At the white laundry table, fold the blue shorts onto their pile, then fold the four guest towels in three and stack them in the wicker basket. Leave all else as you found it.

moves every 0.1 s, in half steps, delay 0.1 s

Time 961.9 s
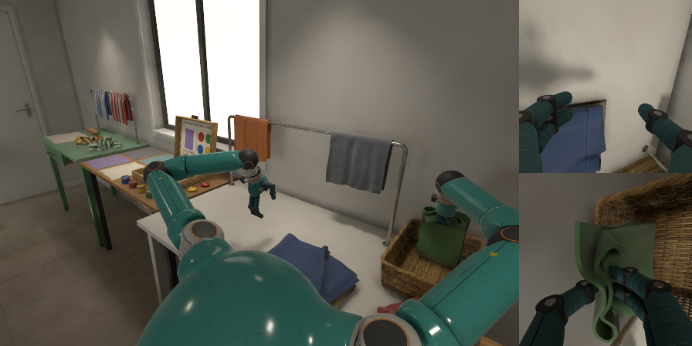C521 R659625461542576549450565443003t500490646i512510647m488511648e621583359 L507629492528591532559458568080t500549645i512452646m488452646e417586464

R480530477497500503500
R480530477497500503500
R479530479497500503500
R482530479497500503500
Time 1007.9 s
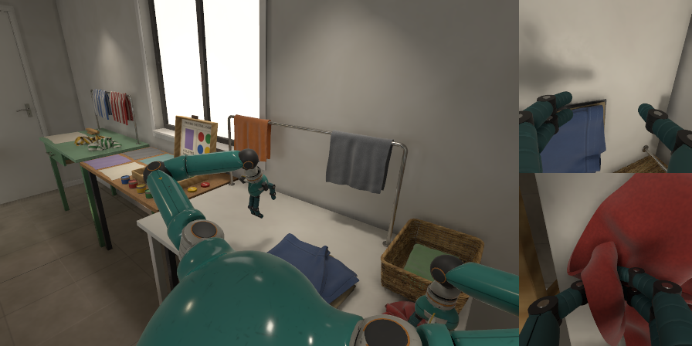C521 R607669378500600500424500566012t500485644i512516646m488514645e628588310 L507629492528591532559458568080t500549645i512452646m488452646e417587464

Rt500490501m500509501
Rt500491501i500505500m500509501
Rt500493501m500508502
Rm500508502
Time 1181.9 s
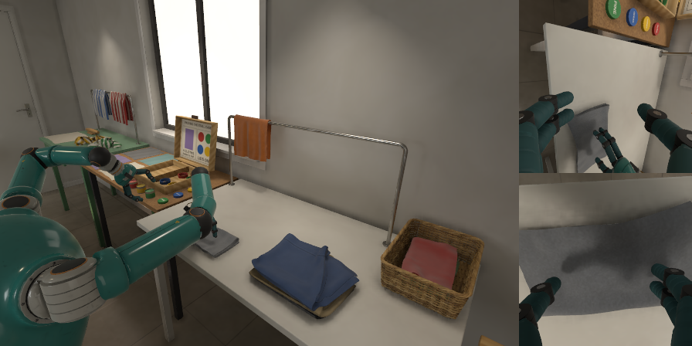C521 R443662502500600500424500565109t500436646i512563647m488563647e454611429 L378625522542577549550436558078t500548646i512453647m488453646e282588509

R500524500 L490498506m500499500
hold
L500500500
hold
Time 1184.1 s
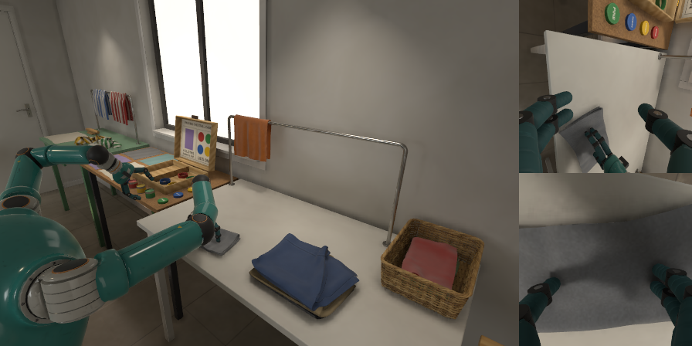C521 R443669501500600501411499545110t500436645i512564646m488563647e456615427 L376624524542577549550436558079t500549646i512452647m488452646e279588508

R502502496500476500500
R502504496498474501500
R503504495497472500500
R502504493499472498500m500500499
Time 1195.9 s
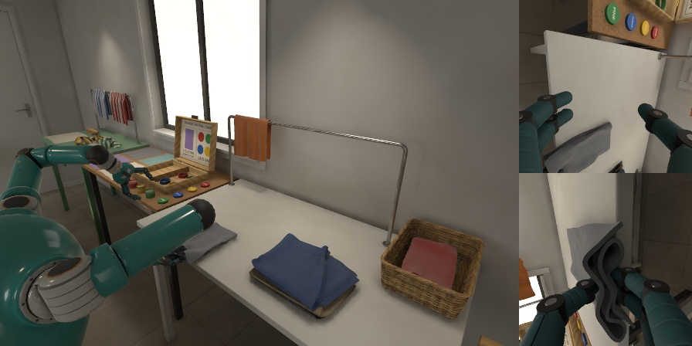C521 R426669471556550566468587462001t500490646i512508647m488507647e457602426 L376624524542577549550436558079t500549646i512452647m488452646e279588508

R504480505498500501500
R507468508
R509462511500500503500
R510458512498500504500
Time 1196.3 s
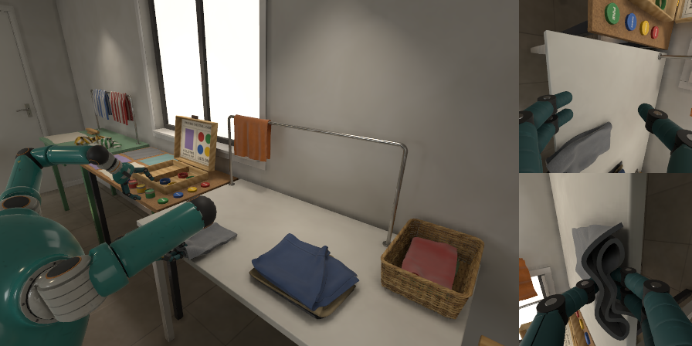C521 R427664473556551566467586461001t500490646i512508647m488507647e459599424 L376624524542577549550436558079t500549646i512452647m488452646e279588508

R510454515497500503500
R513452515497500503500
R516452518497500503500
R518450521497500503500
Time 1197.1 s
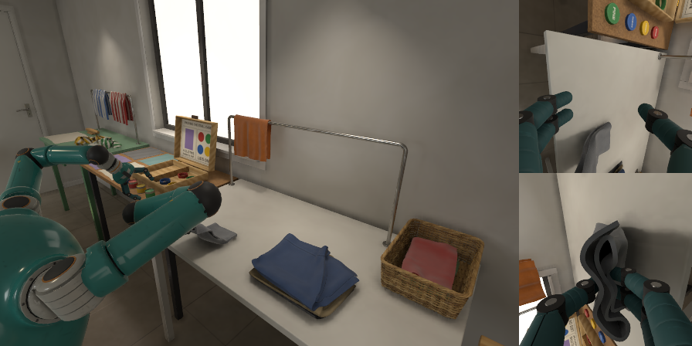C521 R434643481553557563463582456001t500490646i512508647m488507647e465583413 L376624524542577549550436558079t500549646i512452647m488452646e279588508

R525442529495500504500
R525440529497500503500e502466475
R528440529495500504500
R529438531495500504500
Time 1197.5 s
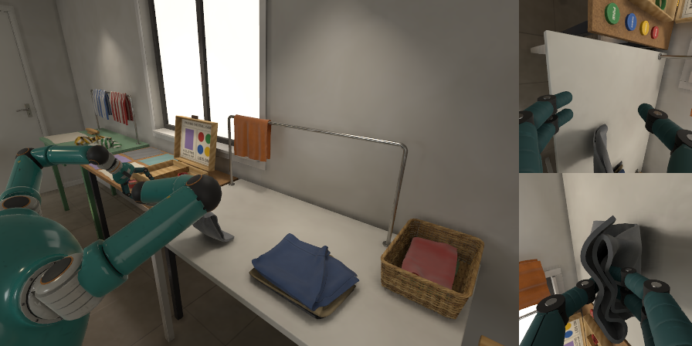C521 R440630488552561561461580454001t500490646i512508647m488507647e466576407 L376624524542577549550436558079t500549646i512452647m488452646e279588508

R530438532495500504500
R530438529495500504500
R532438528497500505500
R529440525497500505500
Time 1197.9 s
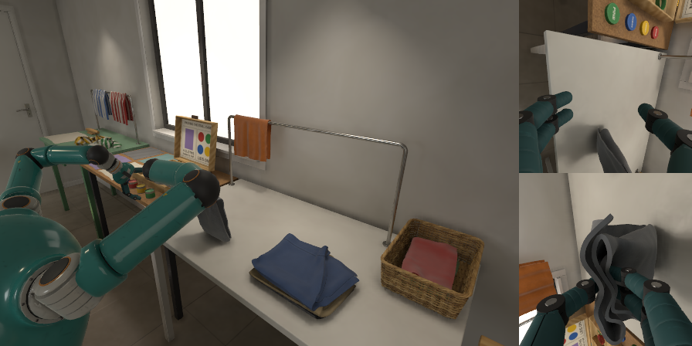C521 R446617495549565558458576451001t500490646i512508647m488507647e465571404 L376624524542577549550436558079t500549646i512452647m488452646e279588508

R525440523495500504500
R523442517497500503500
R522444510497500503500
R525446502e492480491
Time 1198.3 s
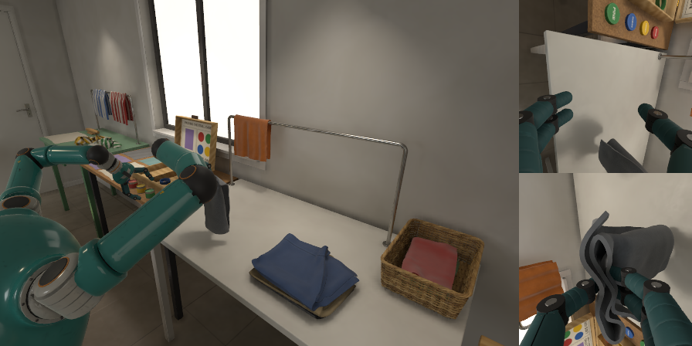C521 R452604499547568556456573448001t500490646i512508647m488508647e464568403 L376624524542577549550436558079t500549646i512452647m488452646e279588508

R527448498e494478487
R530452492500500500500
R533452490498500501500
R535456486
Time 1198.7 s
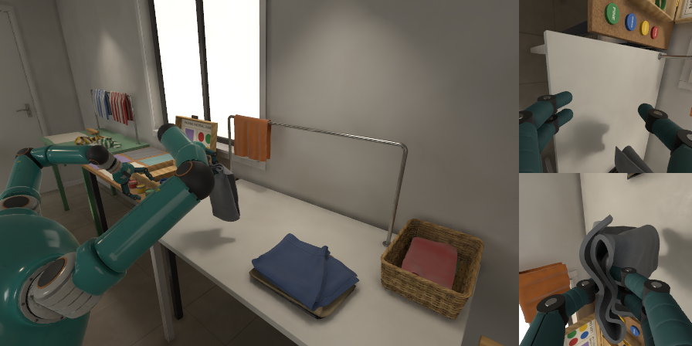C521 R458593498547569555455572447001t500490646i512508647m488508647e463564400 L376624524542577549550436558079t500549646i512452647m488452646e279588508

R534458484
R533462483498502501500
R531464481
R527468482
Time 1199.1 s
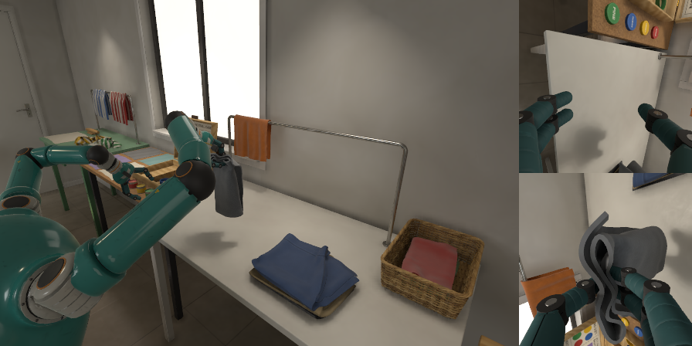C521 R466584495546570554454571447001t500490646i512508647m488508647e464563396 L376624524542577549550436558079t500549646i512452647m488452646e279588508

R524472482
R519478486498500501500
hold
hold
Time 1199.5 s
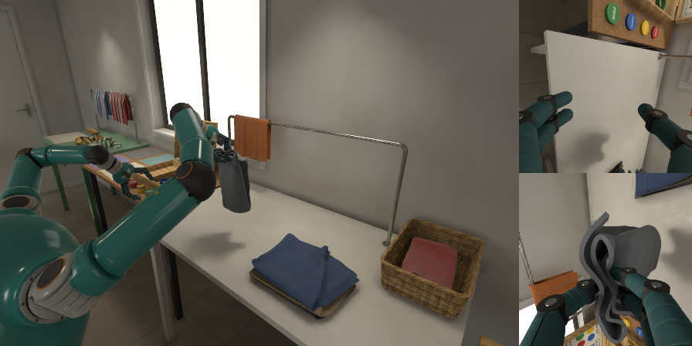C521 R470578491546571554454571446001t500490646i512508647m488508647e465562393 L376624524542577549550436558079t500549646i512452647m488452646e279588508

hold
hold
hold
hold
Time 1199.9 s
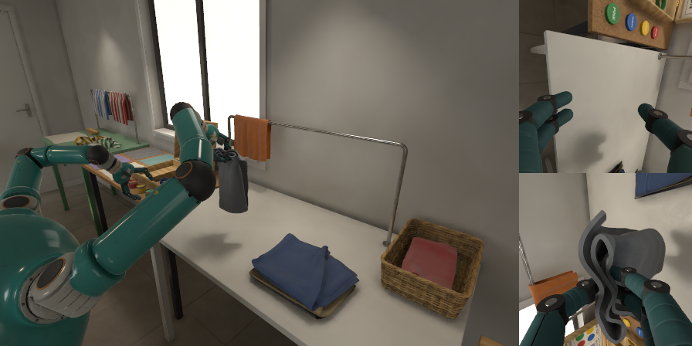C521 R470578492546571554454571446001t500490646i512508647m488508647e465562393 L376624524542577549550436558079t500549646i512452647m488452646e279588508

hold
hold
hold
B501498500
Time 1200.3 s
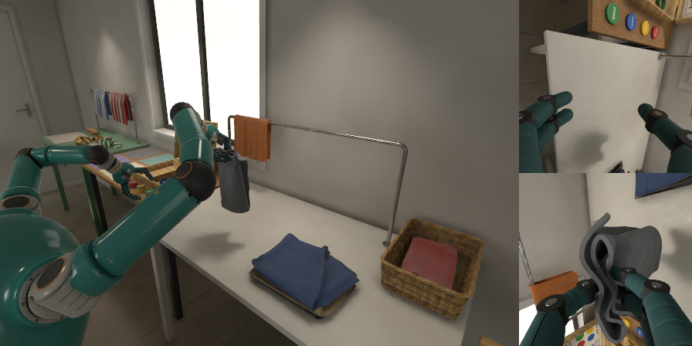C521 R470578492546571554454571446001t500490646i512508647m488508647e465562393 L376624524542577549550436558079t500549646i512452647m488452646e279588508

B502496500
B503494500
B504491500
B506488500
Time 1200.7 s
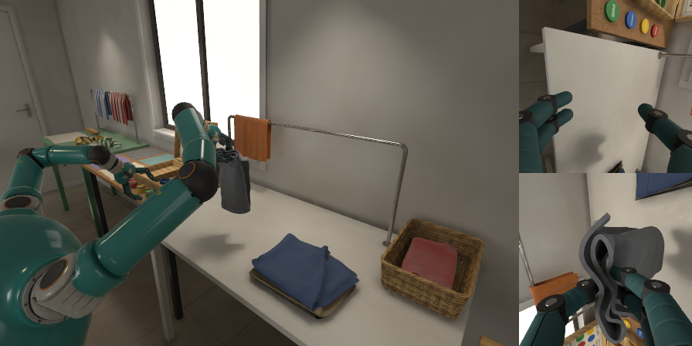C521 R472578491546571554454571446001t500490646i512508647m488508647e467562392 L378624523542577549550436558079t500549646i512452647m488452646e281588508

L502500499 B507486500
B509484500
B510481500
B510479500
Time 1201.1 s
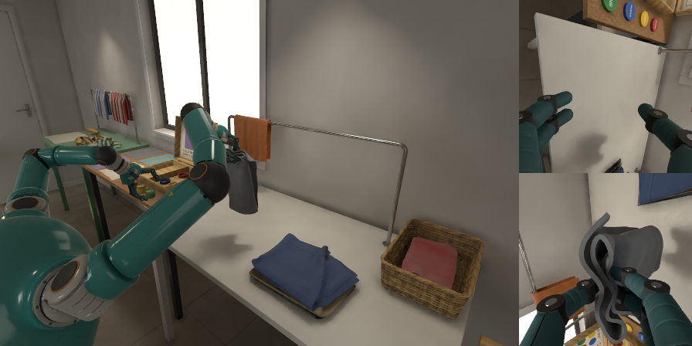C521 R479578489546571554454571446001t500490646i512508647m488508647e473562391 L385624521542577549550436558079t500549646i512452647m488452646e287588506

B511477499
B513475499
B514473500
B515471500
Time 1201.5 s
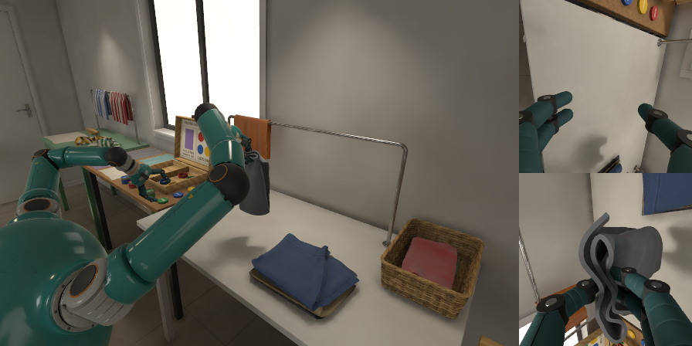C521 R491578486546571554454571446001t500490646i512508647m488508647e484562388 L397624519542577549550436558079t500549646i512452647m488452646e298588504

B515470500
B516468500
B517466500
B518465499
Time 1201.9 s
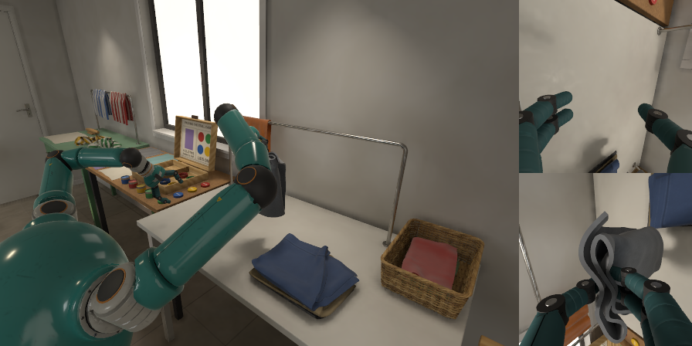C521 R506578483546571554454571446001t500490646i512508647m488508647e499562385 L412624515542577549550436558079t500549646i512452647m488452646e313588500

B518464499
B518463500
B519463500
B519462500
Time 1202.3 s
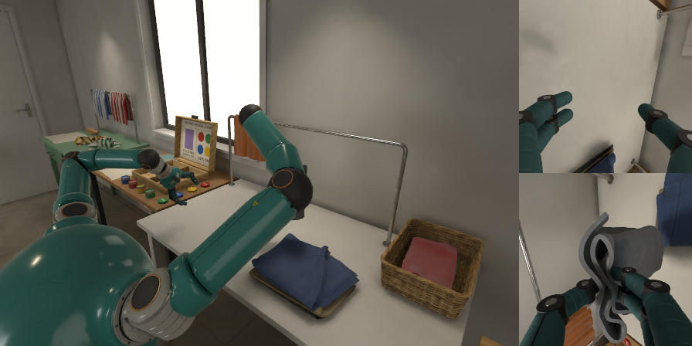C521 R524578479546571554454571446001t500490646i512508647m488508647e516562380 L430624511542577548550436558079t500549646i512452647m488452646e331588496

B520461499
B520461499
B520460500
B520460500
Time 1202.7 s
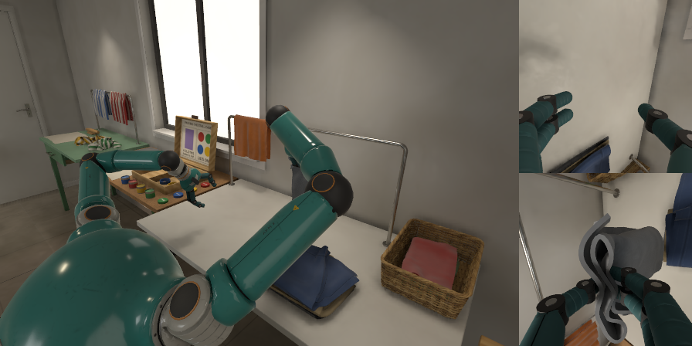C521 R543578474546571554454571446001t500490646i512508647m488508647e535562376 L449624506542577548550436558079t500549646i512452647m488452646e350588492

B520460500
B519461499
B519461499
B519463500
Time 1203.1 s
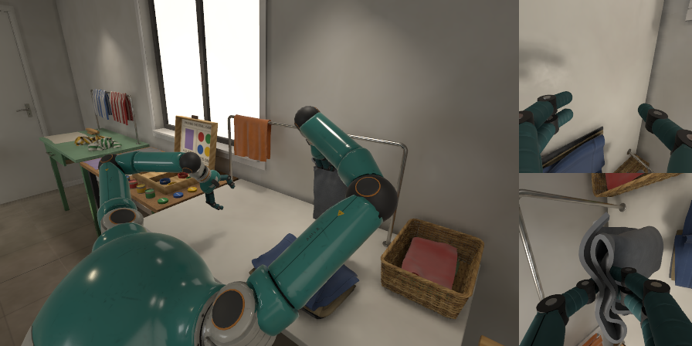C521 R562578469546571553454571446001t500490646i512508647m488508647e554562371 L468624502542577548550436558079t500549646i512452647m488452646e369588487

B519463500
B519464500
B518465500
B517466500
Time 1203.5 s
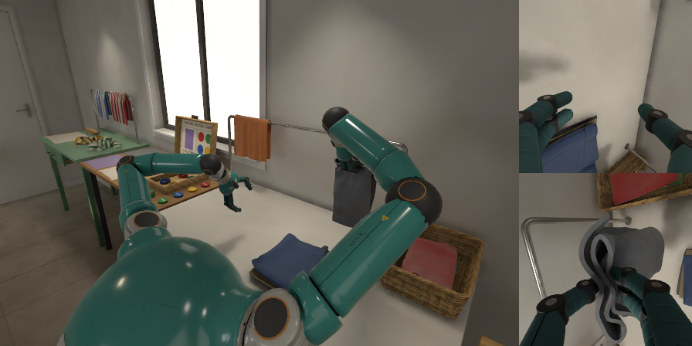C521 R580578465546571554454571447001t500490646i512508647m488508647e572562367 L486624498542577548550436558079t500549646i512452647m488452646e387588483

B516467499
B515469499
B515471500
B514473500
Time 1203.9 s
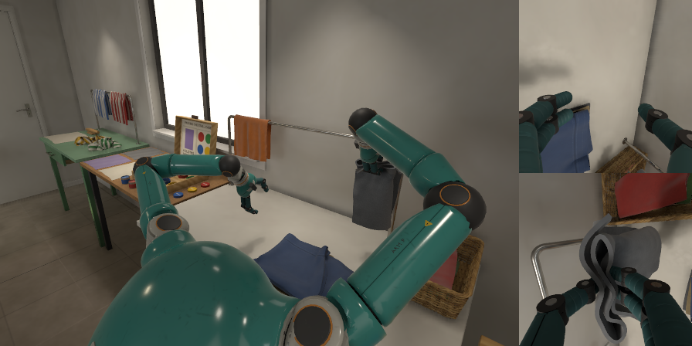C521 R596578461546571553453571447001t500490646i512508647m488508647e588562363 L502624494542577548550436558079t500549646i512452647m488452646e403588479

B513475500
B512477500
B510479500
B509481499
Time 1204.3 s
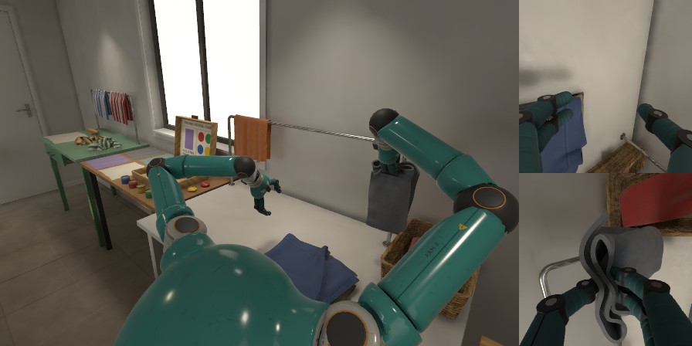C521 R607578458546571553453571447001t500490646i512508647m488508647e600562360 L514624491542577548550436558079t500549646i512452647m488452646e415588477

B508483499
B508486500
B506488500
B505491500
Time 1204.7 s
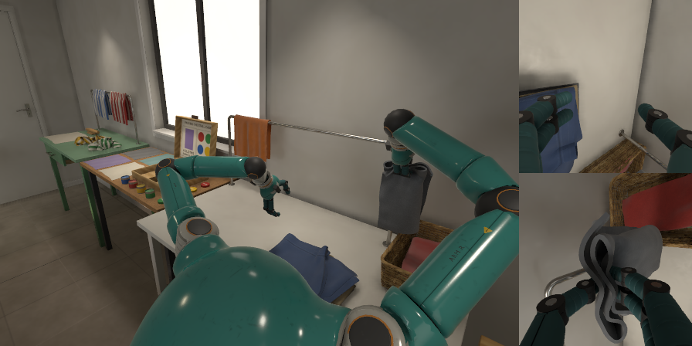C521 R615578456546571553453571447001t500490646i512508647m488508647e608562358 L521624489542577548550436558079t500549646i512452647m488452646e423588475

B503493500
B502496500
hold
hold
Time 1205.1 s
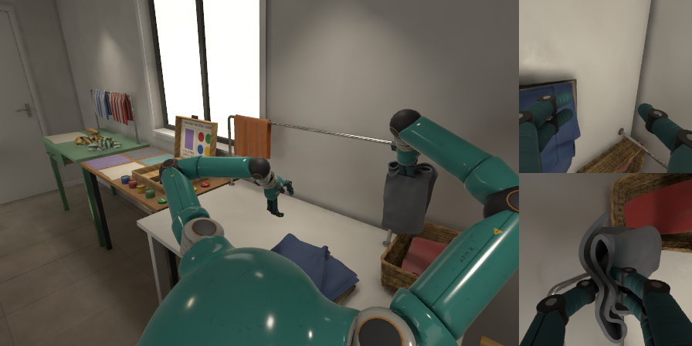C521 R618578455546571553453571447001t500490646i512508647m488508647e612562357 L524624488542577548550436558079t500549646i512452647m488452646e427588474

hold
hold
hold
hold
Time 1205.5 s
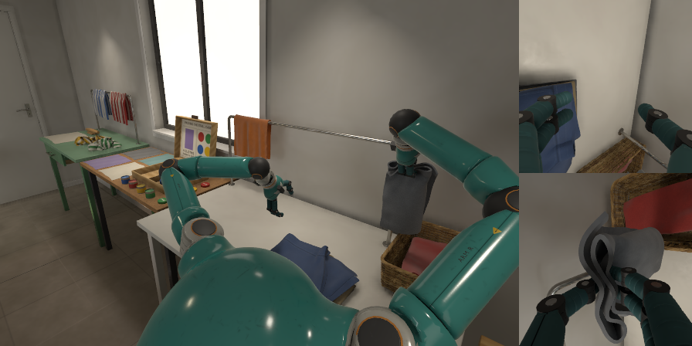C521 R618578455546571553453571447001t500490646i512508647m488508647e612562357 L524624488542577548550436558079t500549646i512452647m488452646e427588474

hold
hold
hold
R509500495
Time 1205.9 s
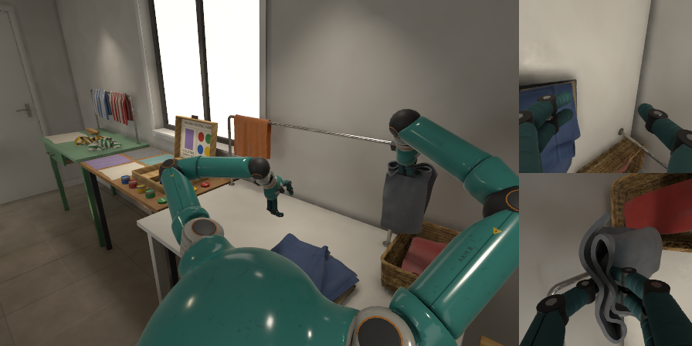C521 R618578455546571553453571447001t500490646i512508647m488508647e612562357 L524624488542577548550436558079t500549646i512452647m488452646e427588474

R519500492
R529500488
R535500488
R541500489500498500500
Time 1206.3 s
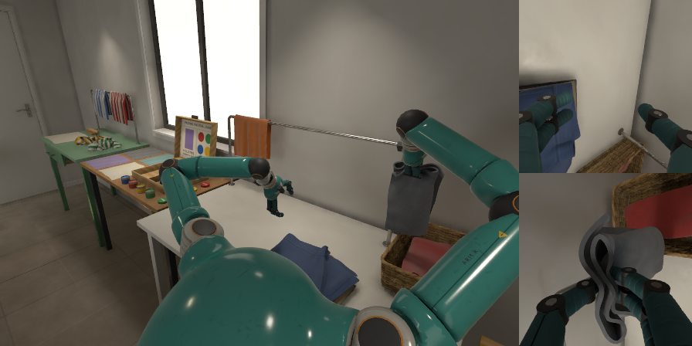C521 R623578454546571553453571447001t500490646i512508647m488508647e613563355 L524624488542577548550436558079t500549646i512452647m488452646e427588474

R546500489
R547500491
R550500494
R554502501
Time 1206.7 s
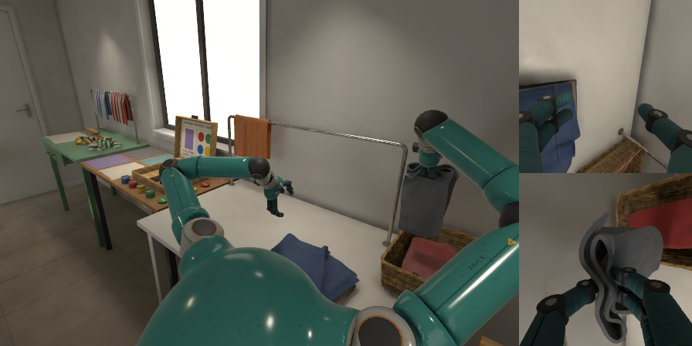C521 R633578451546571554454571446001t500490646i512508647m488508647e616565352 L524624488542577548550436558079t500549646i512452647m488452646e427588474

R558504506
R559508510
R560512517e499508511
R555516524
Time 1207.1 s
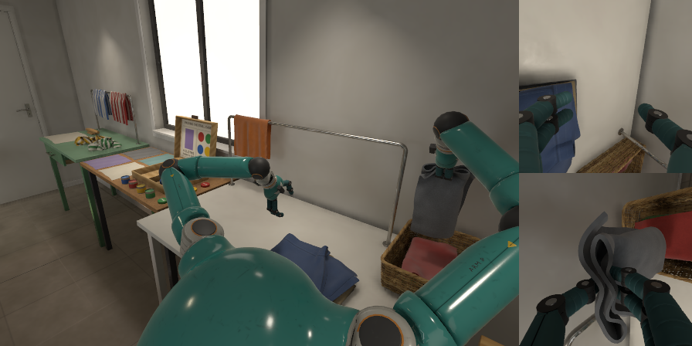C521 R646580453545571554454570446001t500490646i512508647m488508647e618568352 L524624488542577548550436558079t500549646i512452647m488452646e427588474

R548518528
R543528532500500500500
R539532533
R533536532498500501500
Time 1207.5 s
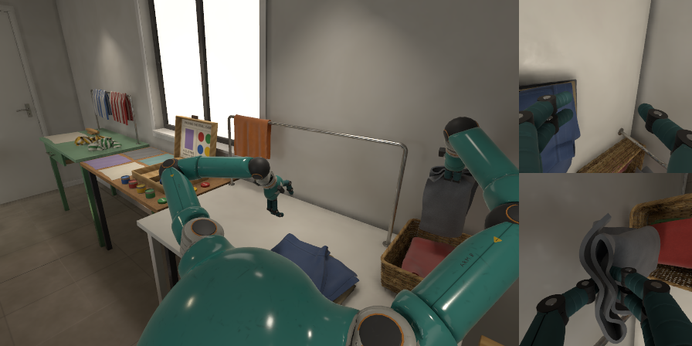C521 R656585460545571554454570446001t500490646i512508647m488508647e617571359 L524624488542577548550436558079t500549646i512452647m488452646e427588474

R528536529
R522538526
R520536523
R517532520
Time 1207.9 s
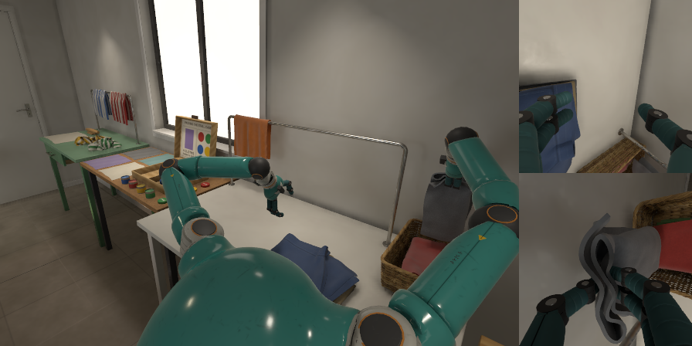C521 R662593466544572553453569445000t500490646i512508647m488508647e615576366 L524624488542577548550436558079t500549646i512452647m488452646e427588474

R513528515
R510524512
R508518509
R504512505
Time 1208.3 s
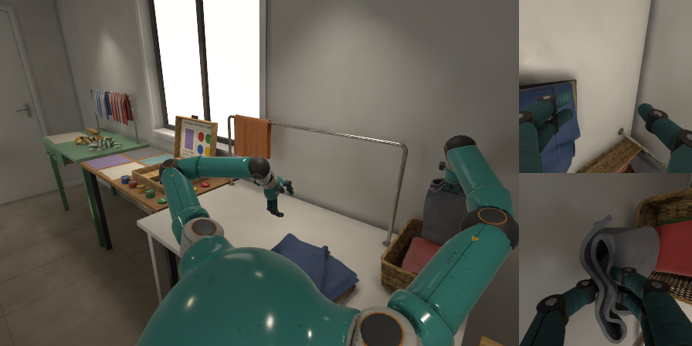C521 R665599469545572553453570445000t500490646i512508647m488508647e615579370 L524624488542577548550436558079t500549646i512452647m488452646e427588474

hold
hold
R500498500
hold
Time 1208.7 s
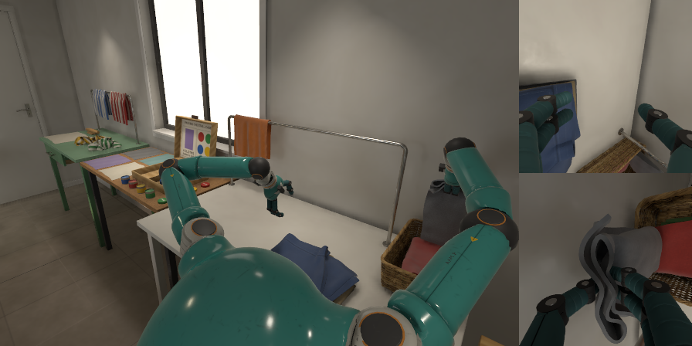C521 R665600469545572553453570445000t500490646i512508647m488508647e615580371 L524624488542577548550436558079t500549646i512452647m488452646e427588474

hold
hold
hold
hold
hold
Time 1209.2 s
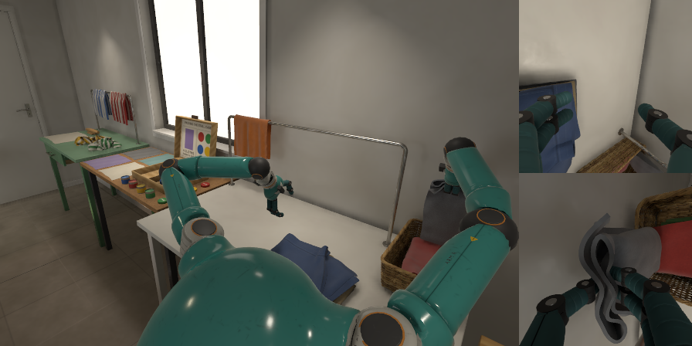C521 R665600469545572553453570445000t500490646i512508647m488508647e615580371 L524624488542577548550436558079t500549646i512452647m488452646e427588474

hold
hold
hold
hold
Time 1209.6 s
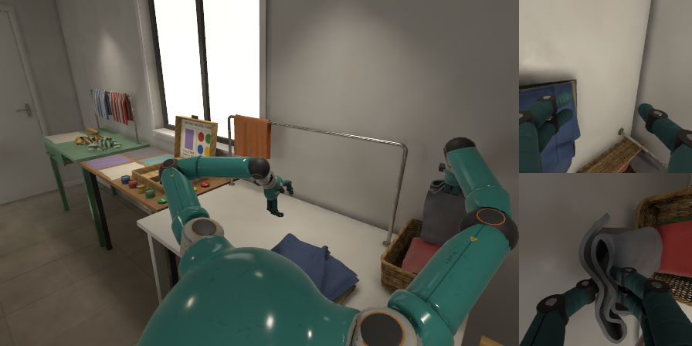C521 R665600469545572553453570445000t500490646i512508647m488508647e615580371 L524624488542577548550436558079t500549646i512452647m488452646e427588474

hold
R505512506499500498500
R509524511
R504532507498498501500
R500532500497498503500
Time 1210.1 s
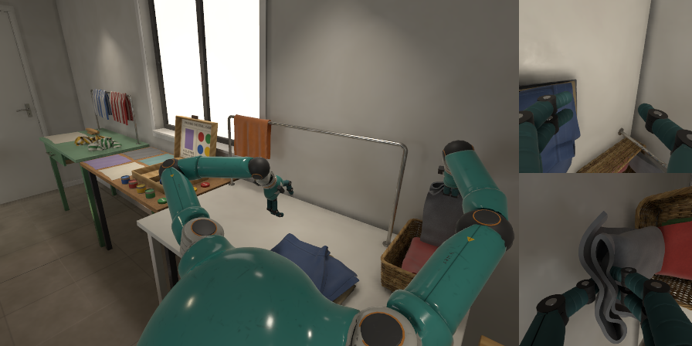C521 R666603471545572553454569445000t500490646i512508647m488508647e614581372 L524624488542577548550436558079t500549646i512452647m488452646e427588474

R496534493
R492532488498500501500e517502480
R487532482497502503500
R480528477
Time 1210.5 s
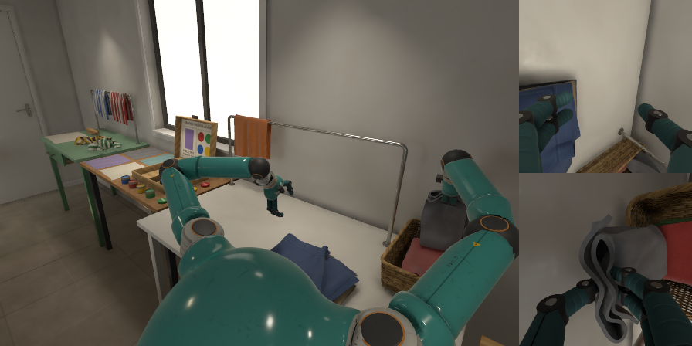C521 R665611469544574552453568443000t500490646i512508647m488508647e617584369 L524624488542577548550436558079t500549646i512452647m488452646e427588474

R478528474497500503500
R477528473
R478530474497500503500
R479532476495500504500
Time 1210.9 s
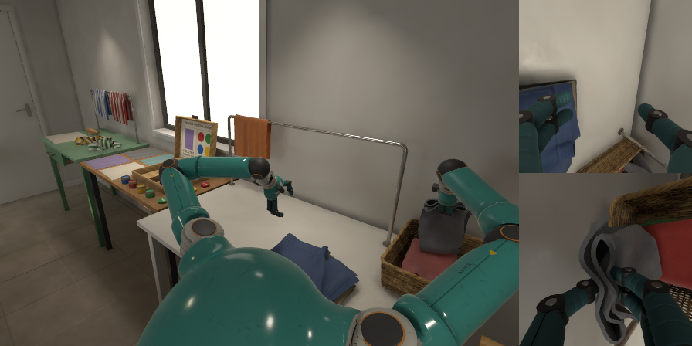C521 R660617463543575550452566442000t500491646i512508647m488508647e622584362 L524624488542577548550436558079t500549646i512452647m488452646e427588474

R479532476
R478532474498500504500
R479532473498500504500
R479532473497500503500
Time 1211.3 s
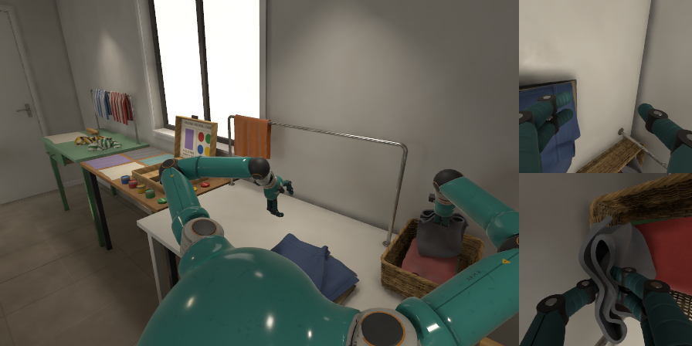C521 R655624458541577549450564441000t500491646i512508647m488508647e625586355 L524624488542577548550436558079t500549646i512452647m488452646e427588474

R478534474497498503500
R478534477495498504500e506500479
R479534476495500504500
R478534474495500504500t500533478
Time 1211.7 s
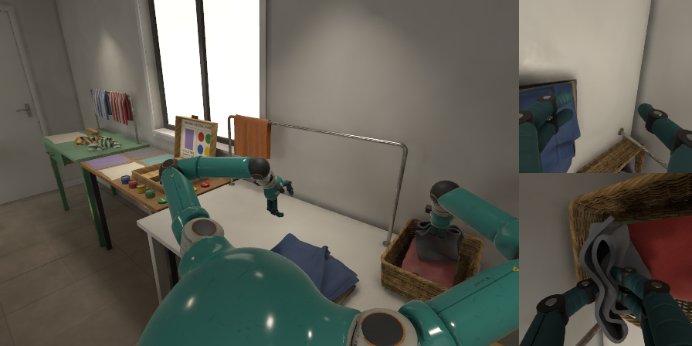C521 R650632452539579547450561439000t500491646i512508647m488508647e627587350 L524624488542577548550436558079t500549646i512452647m488452646e427588474

R479534473494500505500
R479534476494500505500
R480534477495500504500
R482534476495500504500
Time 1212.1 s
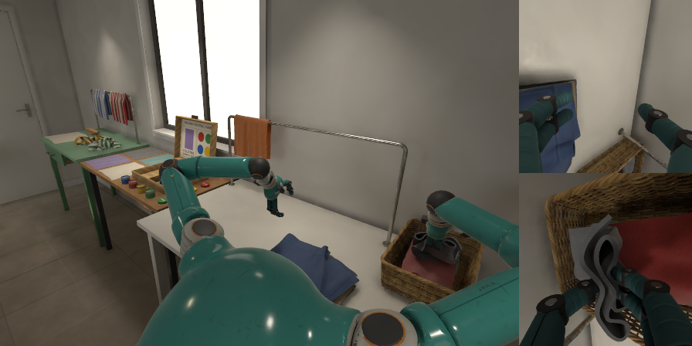C521 R645640446537582544448557437000t500491646i512508647m488508647e628588346 L524624488542577548550436558079t500549646i512452647m488452646e427588474

R479530476494500505500
R479530476494500505500
R480530477494500505500
R482530479494500505500
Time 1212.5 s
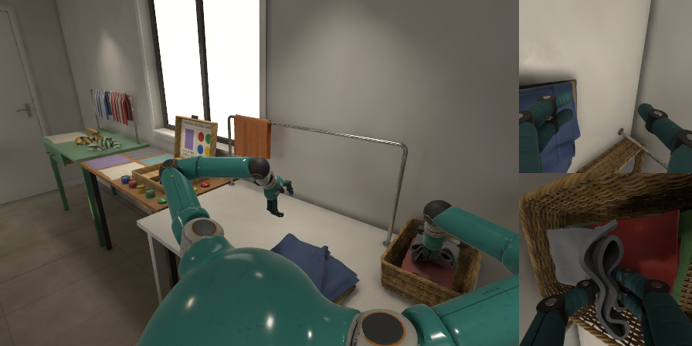C521 R641647441534585540446553434000t500491645i512509647m488508647e629590343 L524624488542577548550436558079t500549646i512452647m488452646e427588474

R482526479492500507500
R482526479492500507500
R482524479494502505500e501496492
R482524479495502504500
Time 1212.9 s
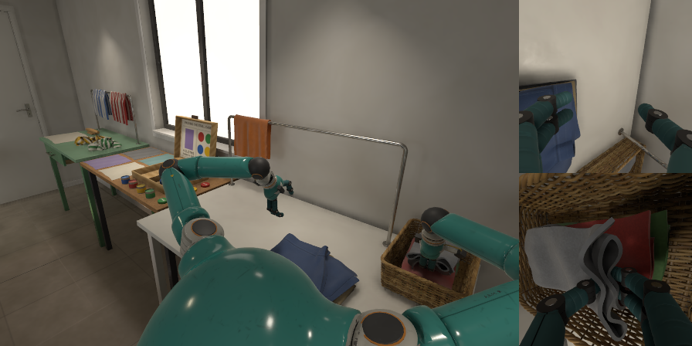C521 R637653436530588536444547432000t500491645i512509647m488508647e630591341 L524624488542577548550436558079t500549646i512452647m488452646e427588474

R484520482495500504500
R487522482495500504500
hold
R497504497
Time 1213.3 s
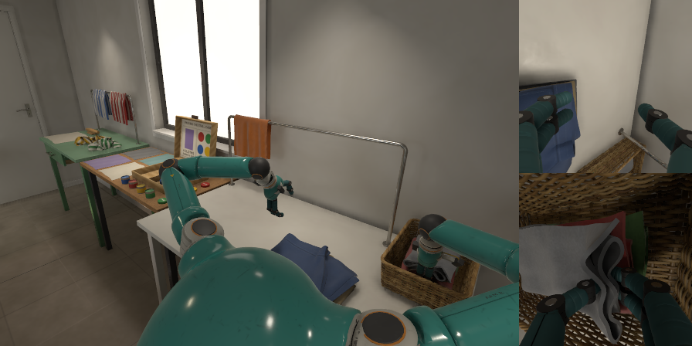C521 R633657432528590533442544431000t500491645i512509647m488508647e630591340 L524624488542577548550436558079t500549646i512452647m488452646e427588474

hold
hold
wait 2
R502498506t500531480i500474485m500474485
R505496509t500521489i500483491m500483491
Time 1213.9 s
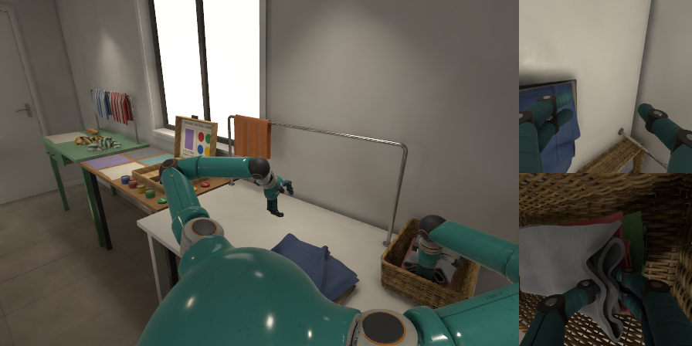C521 R633657432528590533442544431000t500491645i512509647m488508647e630591340 L524624488542577548550436558079t500549646i512452647m488452646e427588474

R507494508t500500497i500500497m500501497
R505496506t500497500i500502499m500503499
R504496505t500487500i500511499m500512499
R504496505t500492501i500506500m500507500
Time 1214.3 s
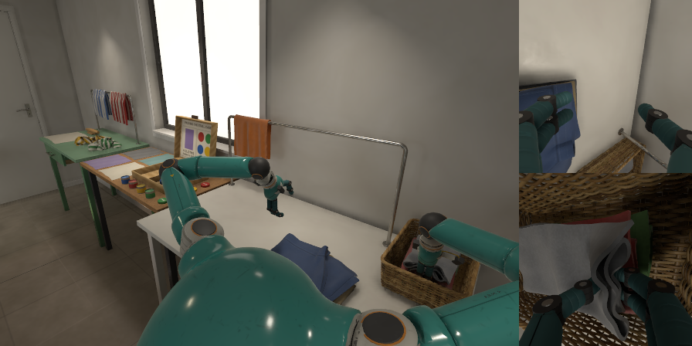C521 R634656434528590533442544431006t500488645i512512647m488511646e630591341 L524624488542577548550436558079t500549646i512452647m488452646e427588474

R504496505t500484500i500514499m500515499
R504498505t500495500i500505500m500505500
R504498505t500492500i500509500m500508500
R504498505i500504500
